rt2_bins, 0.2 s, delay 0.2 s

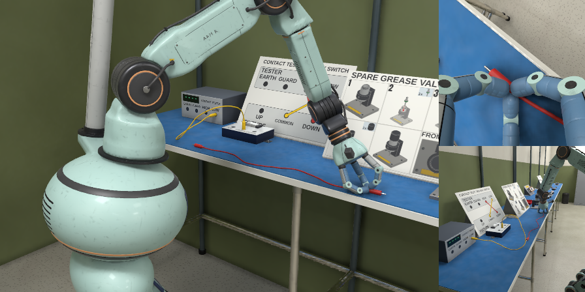R 531 -170 6, 25 -52 -82, -35 74 -58, 5, tips 0 -12 130, 7 3 133, -10 5 133. Base. Camera -330 -1082 513, 40 86 -30, 91 -42 0

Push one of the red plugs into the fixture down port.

0 126 134 140 134 129 128 255 128 129 128 127 128 128 129 128 128 128 128 128
